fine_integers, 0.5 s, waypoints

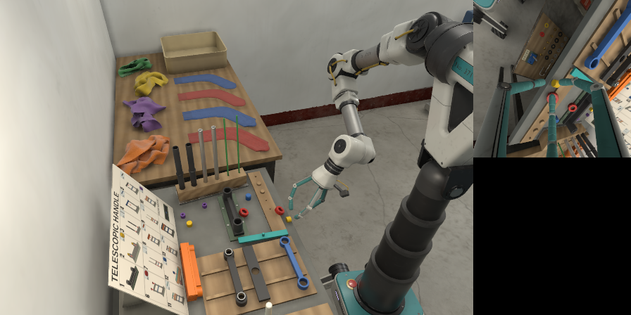R 339 -145 40, 49 10 -87, 85 17 50, 34, tips 0 -24 200, 20 12 200, -20 12 200. Base. Camera 610 594 951, -6 -76 -65, -100 10 -2
33883,-14474,4006,17459,21298,5717,3430,0,-2352,19982,2028,1199,19977,-2030,1198,19977,0,0,0

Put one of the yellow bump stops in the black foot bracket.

35367,-14229,1090,17479,21343,5597,3466,0,-2371,19986,2054,1219,19984,-2050,1217,19984,2,3,0
